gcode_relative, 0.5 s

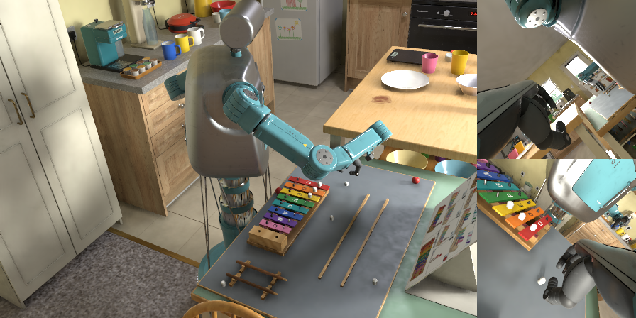R 427 -159 58, 0 0 -100, -81 59 0, 12, tips 18 28 106, 17 67 108, 6 43 74. L 159 321 182, 59 -49 -64, -49 41 -76, 19, tips 16 -23 106, 17 -71 108, 7 -44 74. Base. Camera 46 -1584 1098, -1 84 -54, 99 -5 -9

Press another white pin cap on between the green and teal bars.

T1 G91 G1 X1.1 Y-1.1 Z-39.8 A0.0 B0.0 C0.0 S12.5
T2 G91 G1 X0.0 Y0.0 Z0.0 A0.0 B0.0 C0.0 S19.6
